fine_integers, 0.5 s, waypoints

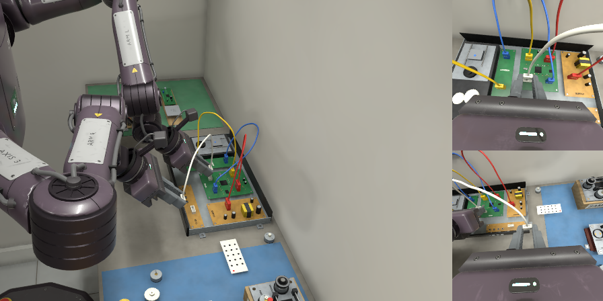R 435 -173 125, 68 2 -73, 1 -100 -2, 19. L 544 5 47, 71 0 -71, 0 -100 0, 19. Base. Camera 296 -869 774, 26 76 -59, 96 -27 7
43461,-17328,12466,-29003,42,-11478,1866,54404,529,4748,-28997,31,-12019,1867,0,0,0

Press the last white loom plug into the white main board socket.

43452,-17294,12482,-29003,33,-11489,9,54359,509,4235,-29006,38,-12028,23,-2,-1,0
